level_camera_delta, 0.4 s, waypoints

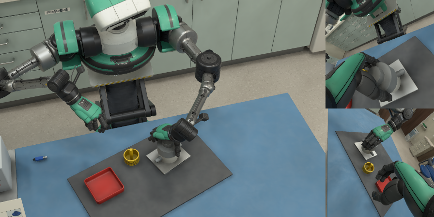R -258 1266 1065, 1 100 -1, 90 -1 -43, 33, tips 15 23 125, 24 70 125, 6 71 125, -10 40 66, -21 39 60. L 3 1355 1045, -1 100 -1, 64 0 -77, 88, tips 15 4 125, 21 -98 126, 4 -99 125, -12 -99 122, -28 -102 104. Base. Camera 2294, -1 74 67, 100 1 0

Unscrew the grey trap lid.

R500500500t500501501r500500501l500500500 L500500500500500500499t500501500i500495499m500508500r500508500l500504503
